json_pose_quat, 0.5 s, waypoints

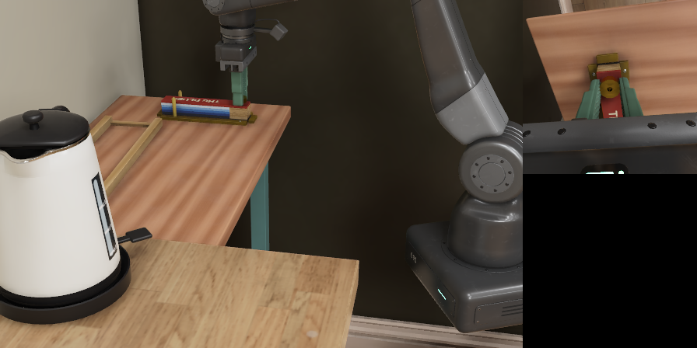R 444 -377 51, 0 1 -100, 45 89 1, 24. Camera 743 1129 620, -20 -88 -44, -97 23 -2
{"arm": {"position": [0.444, -0.377, 0.051], "rotation": [0.002, -0.234, -0.972, -0.003], "gripper": 0.024}}

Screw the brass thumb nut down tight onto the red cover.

{"arm": {"position": [0.444, -0.377, 0.052], "rotation": [0.002, -0.241, -0.971, -0.003], "gripper": 0.060}}
